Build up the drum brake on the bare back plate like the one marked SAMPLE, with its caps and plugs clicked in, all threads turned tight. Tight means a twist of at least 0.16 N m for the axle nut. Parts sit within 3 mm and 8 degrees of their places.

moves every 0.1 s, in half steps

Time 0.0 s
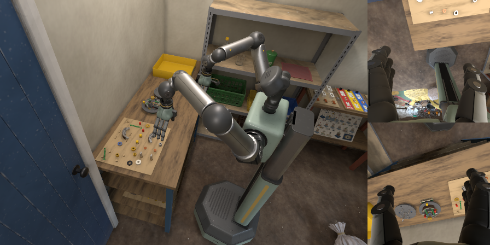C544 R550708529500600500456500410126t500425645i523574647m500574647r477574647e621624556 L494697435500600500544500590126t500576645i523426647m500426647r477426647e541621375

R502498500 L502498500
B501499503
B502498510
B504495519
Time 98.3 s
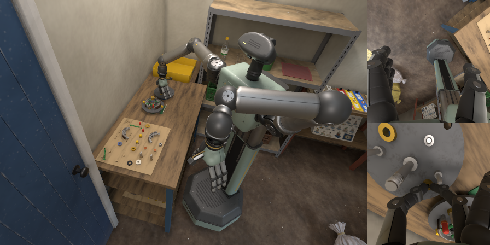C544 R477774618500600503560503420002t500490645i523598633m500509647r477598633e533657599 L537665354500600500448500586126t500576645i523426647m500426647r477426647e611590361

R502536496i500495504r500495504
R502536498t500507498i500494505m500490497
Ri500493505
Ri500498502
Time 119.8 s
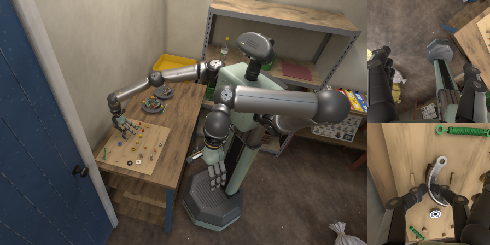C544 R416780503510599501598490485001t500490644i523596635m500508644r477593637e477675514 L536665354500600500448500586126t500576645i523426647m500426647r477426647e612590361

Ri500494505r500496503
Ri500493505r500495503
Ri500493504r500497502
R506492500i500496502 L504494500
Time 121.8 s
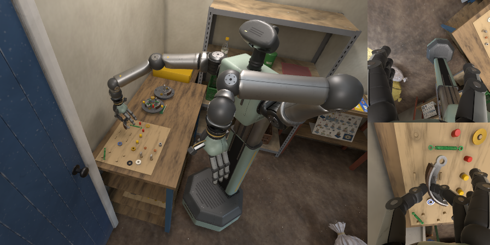C544 R419759511510600500598490484001t500490643i523578645m500508644r477581644e476655529 L536653354500600500448500586126t500576645i523426647m500426647r477426647e612577361

R541440593500506498500
R546454605500506498500r500497501
R548472609500508498500
R548486613498510498500
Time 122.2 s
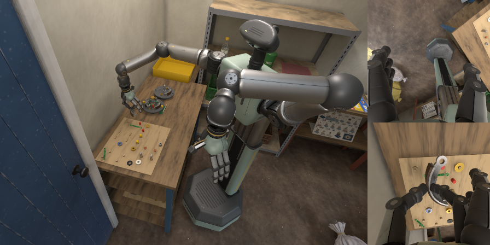C544 R427751532510599500597490480001t500490643i523578645m500508644r477580644e483648555 L536653355500600500448500586126t500576645i523426647m500426647r477426647e612578361

R546492613498510498500
R548498613500512498500
R548498613500512498500
R548498611500514498500
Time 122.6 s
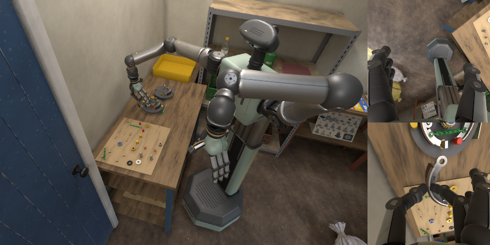C544 R438750560511599498595488470001t500490643i523578645m500508644r477578645e495647572 L536653355500600500448501586126t500576645i523426647m500426647r477426647e612578361

R548498613500516498500
R548496613500516500500
R546496613500514500500
R546498613498514500500
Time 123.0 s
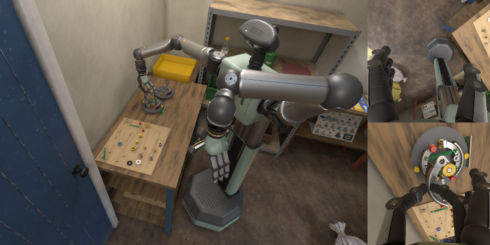C544 R447750583512599496591488461001t500490643i523578645m500508644r477578645e506648583 L536653355500600500448500586126t500576645i523426647m500426647r477426647e612578361

R546498611498512500500
R548498613500510498500
R546500611500510498500m500474485
R546508611500510500500
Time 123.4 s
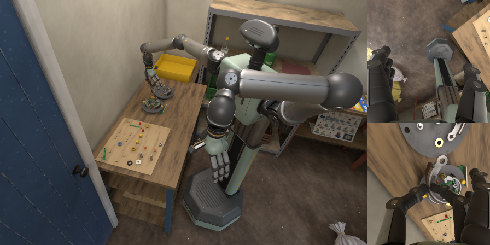C544 R457750608512599494587486453001t500490643i523578645m500509645r477578645e511648587 L536653355500600499448500586126t500576645i523426647m500426647r477426647e612578361

R546520607500508500500
R541534597502506500500
R534544586502504502500e480536479
R527546564e489536487
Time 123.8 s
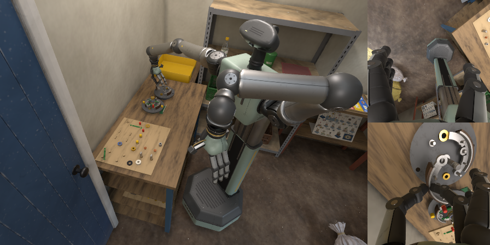C544 R465759632512599494585487449001t500490643i523578645m500509645r477578645e507654584 L536653355500600500448500586126t500576645i523426647m500426647r477426647e612578361

R521540543500502500500
R516526521
R509512507
R502504502
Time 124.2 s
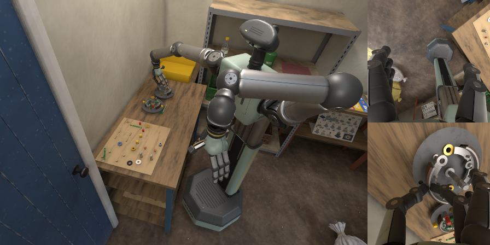C544 R467764637512599494585487448001t500490643i523578645m500509645r477578645e507659583 L536653355500600499448500586126t500576645i523426647m500426647r477426647e612578361

hold
Re496512494
hold
hold
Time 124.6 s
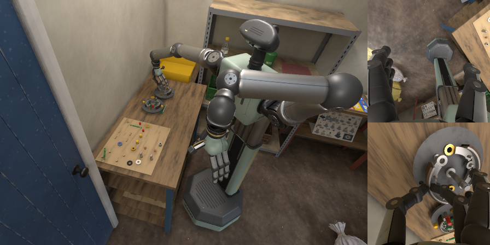C544 R467765637511599494585487448001t500490643i523578645m500509645r477578645e507661582 L536653355500600499448501586126t500576645i523426647m500426647r477426647e612578361

hold
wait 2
R502496498
R502496496
hold
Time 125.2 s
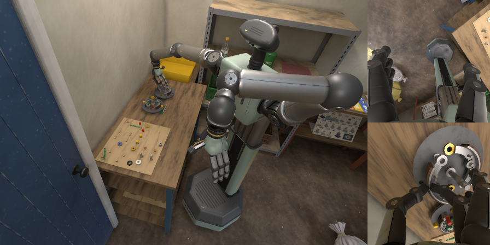C544 R467765637511599494585487448001t500490643i523578645m500509645r477578645e507661582 L536653355500600499448500586126t500576645i523426647m500426647r477426647e612578361

hold
Rt500516492m500473484
hold
R504496498498500502500
R504498498496502506500
R506498500495504508500
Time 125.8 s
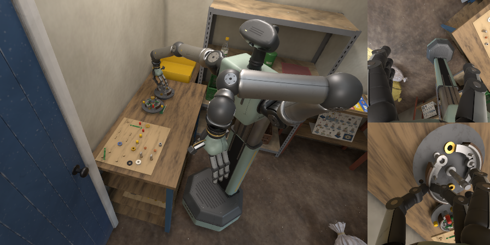C544 R467765636509599492584488448001t500490643i523578645m500509645r477578645e508659583 L536653355500600499448501586126t500576645i523426647m500426647r477426647e612578361

R506498502495502508500
R504498498497502508500
R504500498
R502502498498500502500
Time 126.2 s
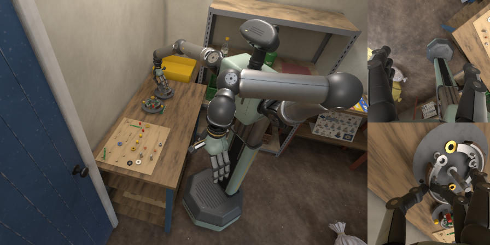C544 R467765637504599490584491447001t500490643i523578645m500509645r477578645e511656586 L536653355500600499448500586126t500576645i523426647m500426647r477426647e612578361

R502504498
R504504498
R504502498
R504500500
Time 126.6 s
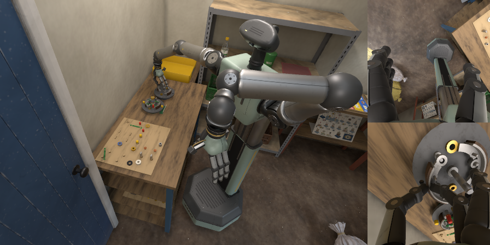C544 R467767636504599489584491447001t500490643i523578645m500509645r477578645e511657586 L536653355500600499448501586126t500576645i523426647m500426647r477426647e612578361

hold
hold
hold
R502500498
R502502498
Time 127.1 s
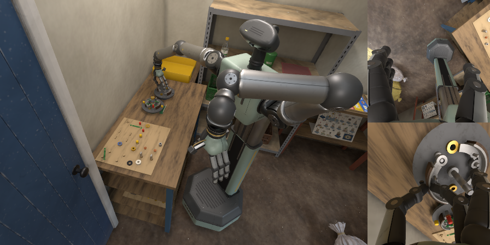C544 R467767636504599489584491447001t500490643i523578645m500509645r477578645e511658586 L536653355500600499448500586126t500576645i523426647m500426647r477426647e612578361

R504504498
R504504500
R504504500
R502502500
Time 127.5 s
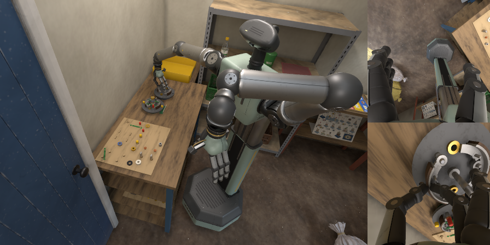C544 R467769636504599489584491447001t500490643i523578645m500509645r477578645e511659586 L536653355500600499448501586126t500576645i523426647m500426647r477426647e612578361

R502502500
R504502498
R504502498
hold
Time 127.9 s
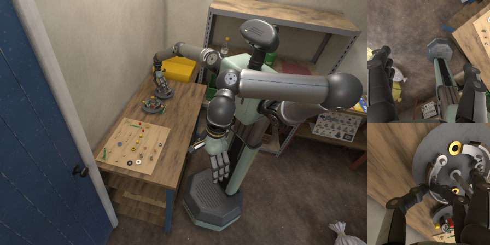C544 R467770636504599489584491447001t500490643i523578645m500509645r477578645e511660585 L536653355500600499448501586126t500576645i523426647m500426647r477426647e612578361

hold
R502498498
hold
hold
R504500500
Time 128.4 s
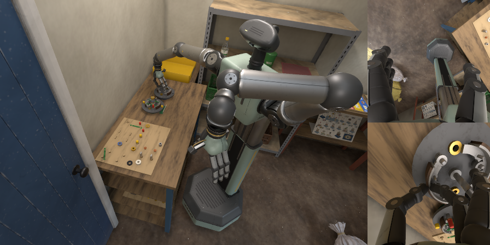C544 R467770636504599489584491447001t500490643i523578645m500509645r477578645e511661585 L536653355500600499448501586126t500576645i523426647m500426647r477426647e612578361

R504504500
R504504498
R502502498
R502500500
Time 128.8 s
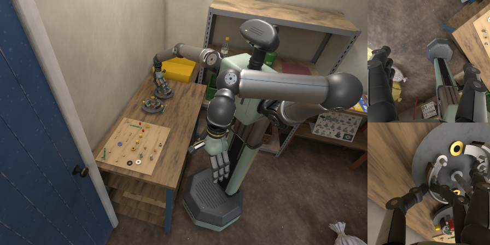C544 R467772636504599489584491447001t500490643i523578645m500509645r477578645e510662585 L536653355500600499448501586126t500576645i523426647m500426647r477426647e612578361

R504500500t500512495m500479489
R504500498t500504499m500492497
Rt500499500m500501500
hold
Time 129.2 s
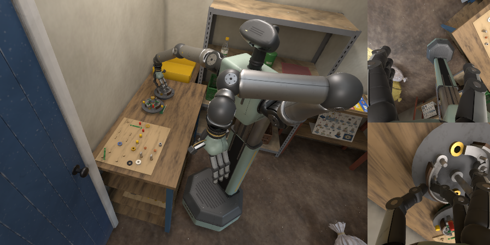C544 R467772637504599489584491447002t500490644i523578645m500509645r477578645e511663585 L536653354500600499448500586126t500576645i523426647m500426647r477426647e612577361

hold
Rt500499500m500500499
Rm500501500
Rt500499500m500501500
Rt500499499
hold
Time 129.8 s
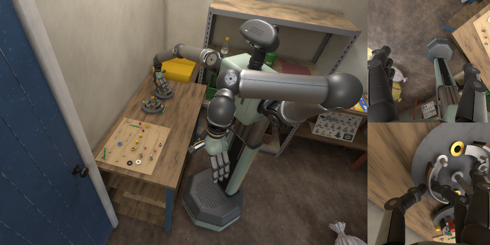C544 R467772636504599489584491447006t500487643i523578645m500512645r477578645e511663585 L536653355500600499448501586126t500576645i523426647m500426647r477426647e612578361

hold
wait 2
R502490500
R502480498t500498501m500502500
R502462494500502500500t500493501i500510495m500507501r500510495
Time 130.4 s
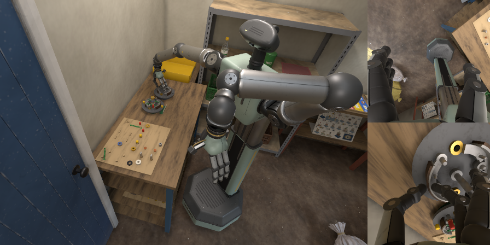C544 R467771636504599489584491447007t500487643i523578645m500512645r477578645e510661585 L536653355500600499448501586126t500576645i523426647m500426647r477426647e612578361

R503446486500504500500t500491501i500514492m500509501r500517491
R502436470502508500500t500491501i500514492m500508501r500516490
R502430450500512500500t500494501i500513491r500513491
R503436424500516500500i500512491r500508493
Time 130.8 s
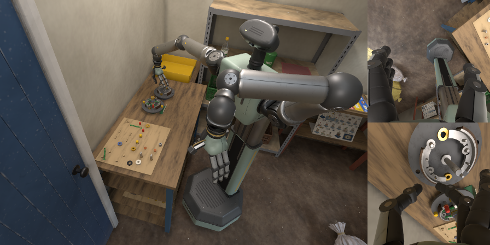C544 R467760632503599490582492443023t500479644i523591638m500520646r477594636e516648591 L536653355500600499448501586126t500576645i523426647m500426647r477426647e612578361

R501448404500522498500i500509492r500509492
R498462386502530498500i500506495
R495480376502538500500
R495492374502542500500t500499500r500504496
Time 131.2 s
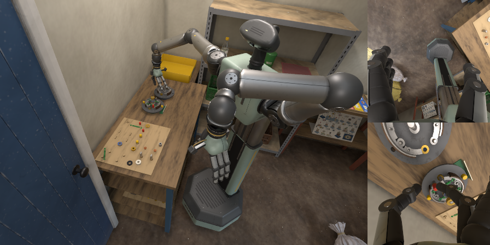C544 R466750606500600491566493425026t500477645i523602630m500521646r477599633e529641597 L536653355500600499448501586126t500576645i523426647m500426647r477426647e612577361

R495496372500544498500r500504496
R497498372500546498500
R497498374502546500500r500504496
R497498374502546500500
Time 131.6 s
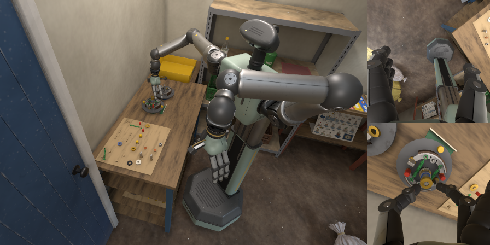C544 R464750578497600493537495407027t500476645i523602629m500521646r477598633e529641598 L536653355500600499448501586126t500576645i523426647m500426647r477426647e612577361

R497498374500546498500
R497498374500548498500
R495498374502548498500r500504496
R495498374502548496500r500506494
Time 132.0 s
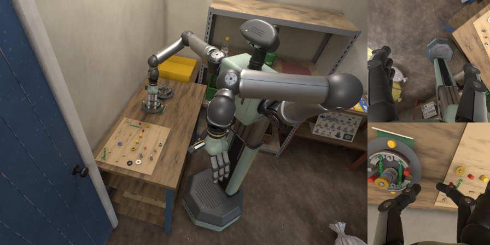C544 R463751550496600496502496400027t500476645i523602629m500521646r477598633e519645592 L536653355500600499448501586126t500576645i523426647m500426647r477426647e612577361

R497498374500546496500
R497498372500546498500
R497500374502548498500r500504496
R497508376502546498500e416520418
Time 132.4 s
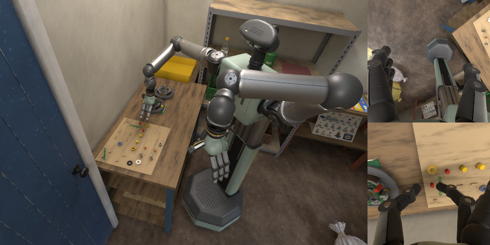C544 R462751522496600498467497406027t500476645i523602629m500521646r477599632e502650579 L536653355500600499448501586126t500576645i523426647m500426647r477426647e612577361

R495520376500546498500e419518408
R493534374500546498500
R497552374500542496500
R497562380500536498500r500504496
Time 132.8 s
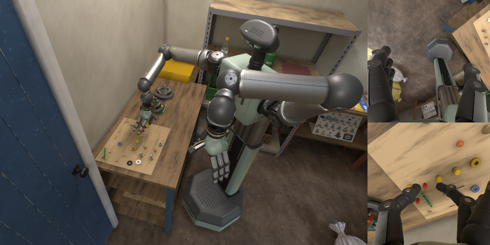C544 R460759494498600500437498422027t500476645i523602629m500521646r477598633e485656557 L536653354500600499448501586126t500576645i523426647m500426647r477426647e612577361

R498566390500532500500
R499560406498524500500
R499550428498518500500
R501532456500510500500r500504496
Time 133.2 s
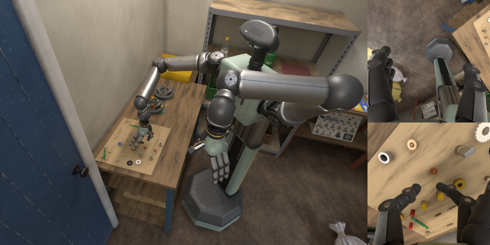C544 R460772475499600500425499434027t500476645i523602629m500521646r477598633e480666536 L536653354500600500448500586126t500576645i523426647m500426647r477426647e612577361

R502516476500504500500
R501506492498502500500e497500484
R500502498
Rr500504496
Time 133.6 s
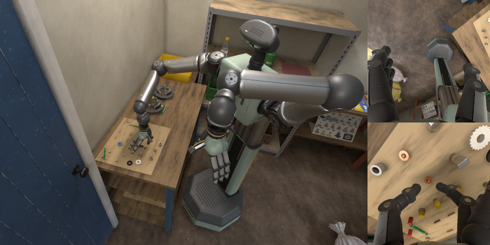C544 R460776470499600500422499438027t500476645i523602630m500521646r477598633e479667532 L536653354500600500448500586126t500576645i523426647m500426647r477426647e612577361

hold
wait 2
Rr500504496
R502500502
R502500504
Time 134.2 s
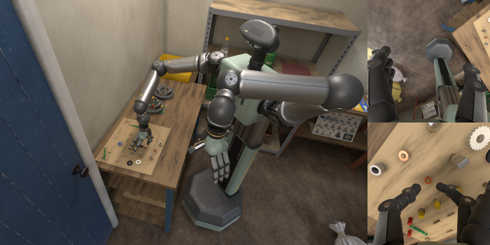C544 R460776470499600500422499437027t500476645i523602630m500521646r477597634e479668532 L536653354500600500448500586126t500576645i523426647m500426647r477426647e612577361

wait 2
Rr500504496
hold
R500504500
R500512500
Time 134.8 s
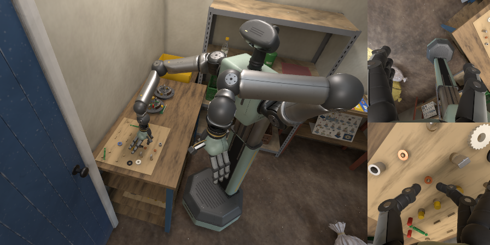C544 R459777470499600500422499437027t500476645i523602629m500521646r477597634e479668532 L536653354500600500448500586126t500576645i523426647m500426647r477426647e612577361

R502520500
R500524500r500504497
R500522500
R502518502
